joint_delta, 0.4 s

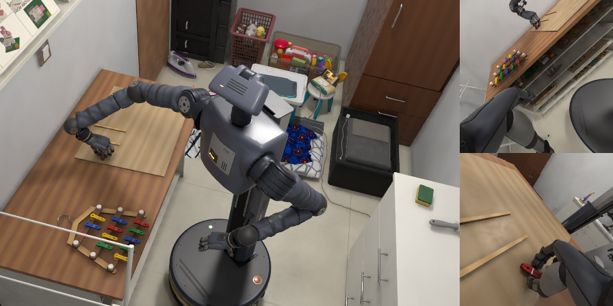R joints 19 65 -34 63 85 -104 -165, 314 -560 24, 1 1 -100, -88 48 -1, 24, tips 15 28 124, 21 66 125, 4 66 125, -12 47 116, -21 39 60. L joints -45 10 -2 140 35 -71 -55, 199 138 35, 0 0 -100, -50 86 0, 96, tips 15 12 123, 21 -106 124, 4 -106 125, -13 -107 122, -28 -104 102. Torso joints 732. Base. Camera 870 747 1622, -49 -46 -74, -77 63 11

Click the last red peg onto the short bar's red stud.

R501498499498498500500491t499506500i501496499m500497500r500503502l500500500 L500500499500499499501500
